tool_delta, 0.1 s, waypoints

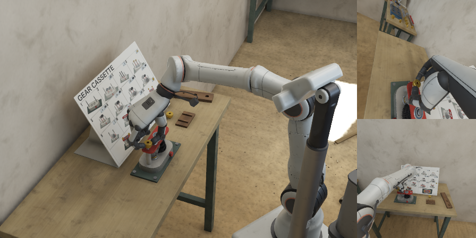R -114 1132 1294, -4 100 1, -85 -3 -53, 10, tips 25 44 154, 25 87 156, 9 64 89, -14 60 80, -31 60 72. Base. Camera 1246, 0 62 79, 100 1 0

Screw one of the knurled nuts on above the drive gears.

R500500503501499516490t501510496i502491495m500500500r500500500l501500500 B500500500
